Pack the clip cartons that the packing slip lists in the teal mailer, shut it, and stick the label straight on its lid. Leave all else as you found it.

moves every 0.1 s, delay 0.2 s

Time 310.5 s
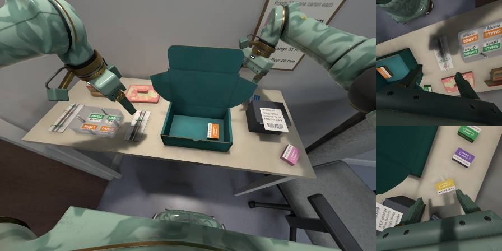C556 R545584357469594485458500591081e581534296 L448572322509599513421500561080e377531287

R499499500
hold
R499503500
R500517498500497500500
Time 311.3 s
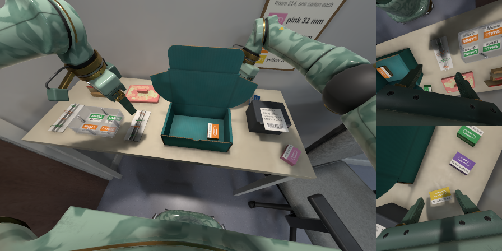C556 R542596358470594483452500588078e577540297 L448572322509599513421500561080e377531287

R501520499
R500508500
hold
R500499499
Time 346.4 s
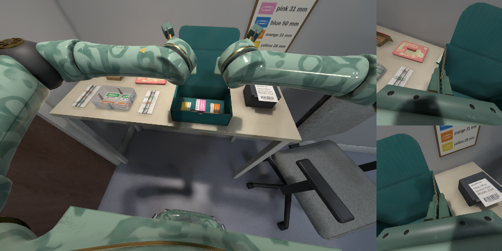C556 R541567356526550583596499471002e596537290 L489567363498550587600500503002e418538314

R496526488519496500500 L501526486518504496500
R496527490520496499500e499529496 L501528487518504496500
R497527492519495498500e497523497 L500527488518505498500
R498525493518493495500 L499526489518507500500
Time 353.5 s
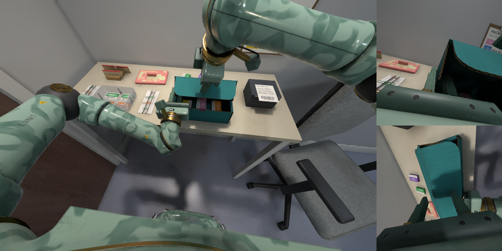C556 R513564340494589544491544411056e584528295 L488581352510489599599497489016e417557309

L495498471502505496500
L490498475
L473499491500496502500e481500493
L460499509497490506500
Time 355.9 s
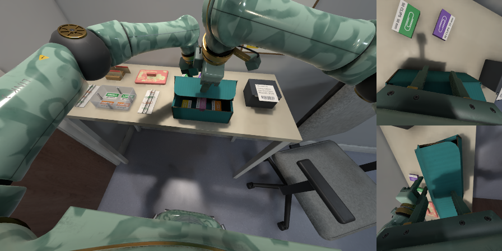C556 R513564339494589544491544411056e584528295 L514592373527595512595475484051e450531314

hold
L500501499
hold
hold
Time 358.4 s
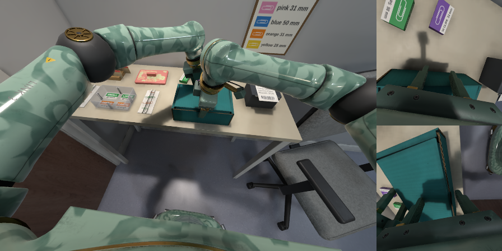C556 R513590335492596527488526404076e584544294 L516593371528595512595474484051e450531315

hold
hold
R500483499 L492481505e497488500
R503467499500500499493e502481501 L483465507500500500484e489479500
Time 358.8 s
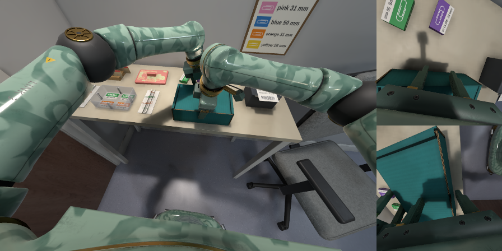C556 R513591335492596527488526404076e584544294 L516593371528595512595474484051e450531315

R518467498505500498500 L474462498499500498500e470476500
R535480497509501497488 L468471486499500496478
R548490499511502497500 L465477479499501495500
R552496498513502497492 L464480475498501495483
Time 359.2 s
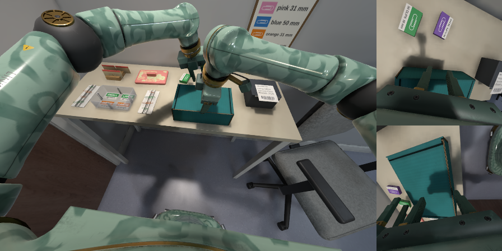C556 R521580334495594534488533406062e591538292 L506580371530595512595472484017e437522315

R553498498514501496500 L463481474497501494500
R553498498513501496492 L466482475498501495500e452490485
R553498498513502496500 L479489484499501497500
R554498497513502496492 L493496494499501499500
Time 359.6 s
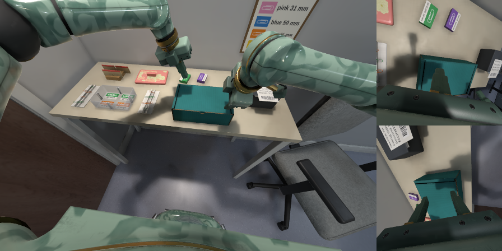C556 R541578334500587550489549414046e610540279 L492573362537592509592464484000e414517310

R554498497513502496500 L500500499
R553499498513502496494
R549501501513501496500
R545504505512501496500
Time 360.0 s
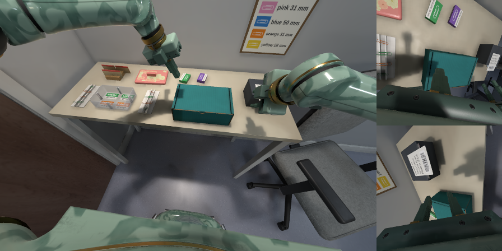C556 R564578332506576565490565425032e625544259 L489571359539592508591463483000e411516309

R529511513507501498500
R513515519
R503511514 L499500500
R500504504
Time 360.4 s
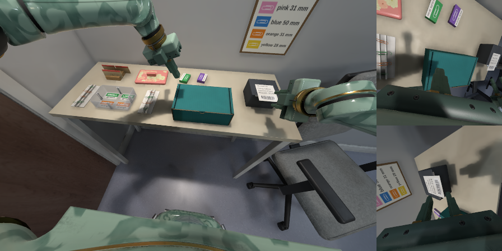C556 R580581336509566575492575435032e629546249 L489571359539592508591463483000e411516309

hold
hold
hold
hold
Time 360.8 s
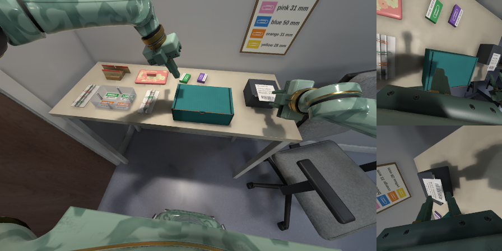C556 R580583338509566575491575435032e629547250 L489571359539592508591463483000e411516309

R499499499
R498498498 L500500500
hold
hold
hold
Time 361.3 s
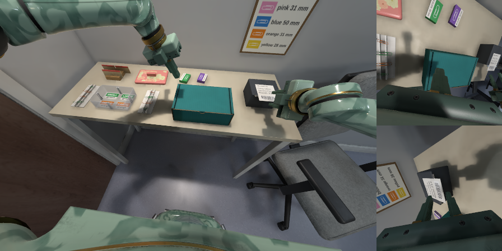C556 R580583338509566575492575435032e629547250 L489571359539592508591463483000e412516309

R501505506
R502510512
R502512514
R501510513500501500480
R501500510
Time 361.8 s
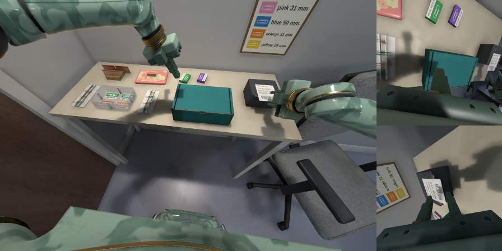C556 R580586341509566575491575435032e628549252 L489571359539592508591463483000e412516309

R501490506
R500490503
hold
hold
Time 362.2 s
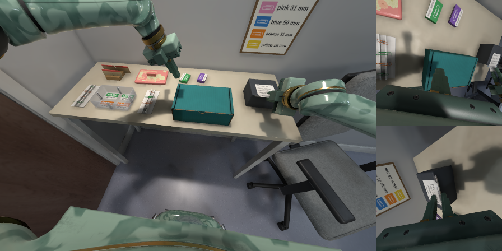C556 R581585345510566575491575435012e627549254 L489571359539592508591463483000e412516309

R500499500500500500488
hold
hold
R501500501501500500500
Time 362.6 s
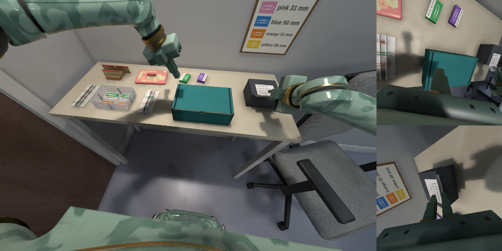C556 R581585345510566574491575434000e627549254 L489571359539592508591463483000e412516309

R501498501
R501488503
R500476503
R499466500
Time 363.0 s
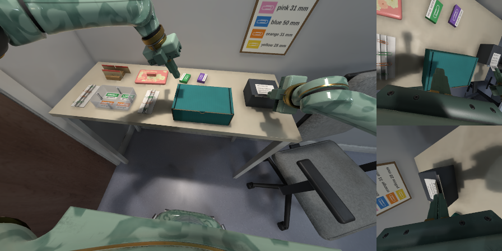C556 R581584346510566575491575435000e627548254 L489571359539592508591463483000e411516309

R496463498e500482505
R483470498502500499500
R466480498503500499500
R455491499504500500500
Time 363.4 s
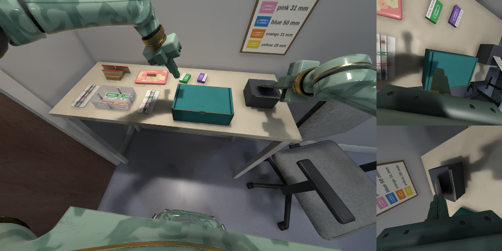C556 R580570346510565575491576436000e626542258 L489571359539592508591463483000e412516309

R451497500505500500500
R449500500505500499500
R449499500505500499500
R449499500505499500500
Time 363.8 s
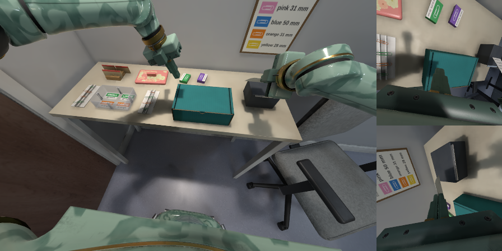C556 R558567346511560580492580441000e616544272 L489571359539592508591463483000e412516309

R450500501505499500500
R450500500505500500500e458504529
R449499500505500499500e455503527
R450499500505500499500e454505523
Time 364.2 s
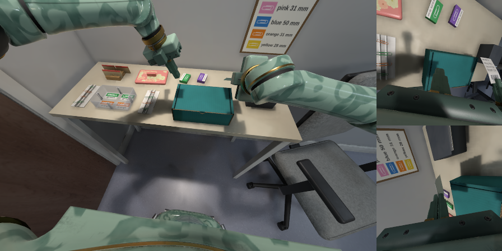C556 R538567347511554583493584446000e599547286 L489571359539592508591463483000e412516309

R452502498505500500500e455507519
R464507490
R479511483502499500500
R491507486
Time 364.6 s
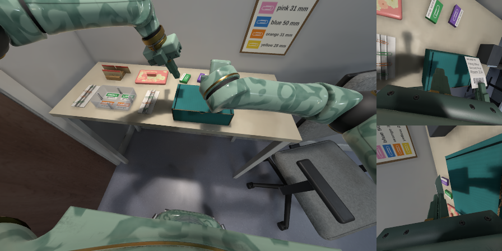C556 R518568347512548587494588453000e582550294 L489571359539592508591463483000e412516309

R498503494
hold
hold
hold
